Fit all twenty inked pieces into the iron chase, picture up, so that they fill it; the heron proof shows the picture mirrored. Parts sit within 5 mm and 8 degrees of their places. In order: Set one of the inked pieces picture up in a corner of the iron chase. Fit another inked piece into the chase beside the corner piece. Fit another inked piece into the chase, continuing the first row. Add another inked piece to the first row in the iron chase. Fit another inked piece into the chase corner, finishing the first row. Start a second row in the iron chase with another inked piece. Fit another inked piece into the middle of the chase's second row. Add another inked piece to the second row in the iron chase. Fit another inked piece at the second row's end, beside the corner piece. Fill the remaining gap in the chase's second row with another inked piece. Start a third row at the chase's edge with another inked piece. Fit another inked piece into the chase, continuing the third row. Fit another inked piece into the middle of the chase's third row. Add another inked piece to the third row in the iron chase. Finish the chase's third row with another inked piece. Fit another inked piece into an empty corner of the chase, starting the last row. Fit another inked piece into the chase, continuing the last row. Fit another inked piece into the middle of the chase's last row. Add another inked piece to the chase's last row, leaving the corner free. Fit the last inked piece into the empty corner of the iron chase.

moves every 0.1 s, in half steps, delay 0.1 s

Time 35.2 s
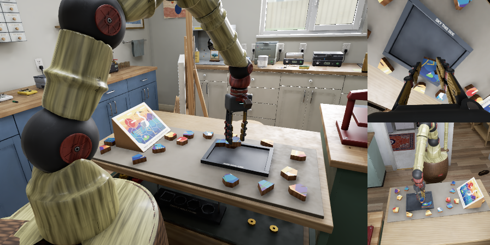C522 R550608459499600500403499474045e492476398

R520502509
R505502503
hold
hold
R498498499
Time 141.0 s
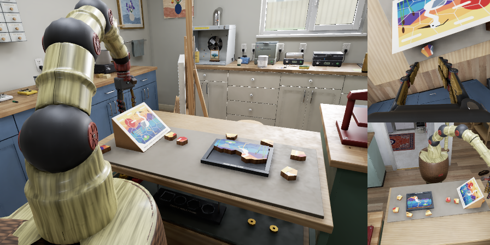C522 R421602534501600500435500424057e429492435

R512526491500502500500
R515524490
R517524487502502501500
R519524488502502501500
R519524488500504500500
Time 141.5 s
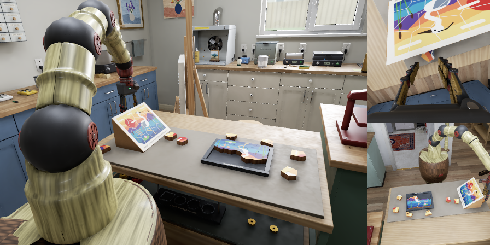C522 R425609532501600500433500425057e431493436

R517522491
R512524491
R508524493
R506522494
R504516498
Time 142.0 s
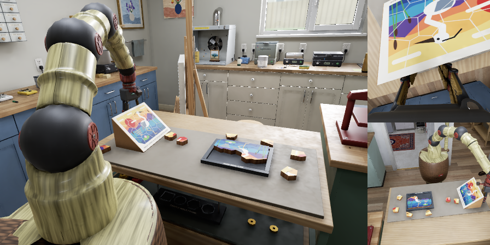C522 R427616530501600499432500426057e432496437

R504508498
R502504497
hold
hold
R501496498500500500480
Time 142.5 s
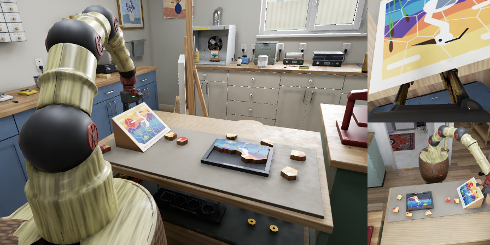C522 R427618530501600499432500426057e432496437

hold
hold
hold
hold
hold
hold
